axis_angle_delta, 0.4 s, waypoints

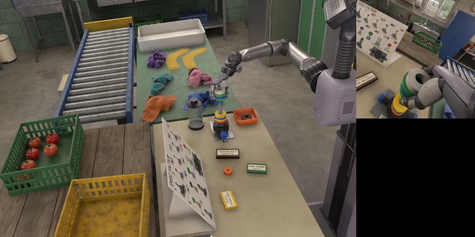R 492 -276 206, 0 42 -91, 100 0 0, 48, tips 12 8 104, 20 67 105, 5 69 105, -8 36 47. Base. Camera 750 1170 1093, -2 -83 -56, -99 10 -10

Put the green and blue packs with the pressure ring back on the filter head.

position: 0.1 0.1 -1.2; rotation: -0.87 0.40 -0.30 0.1; gripper: 3.3; thumb: 0.2 2.1 -0.3; index: -0.1 -1.1 -0.2; middle: 0.0 -1.2 -0.2; ring: 0.0 0.0 0.0
base: 0.0 0.0 0.0
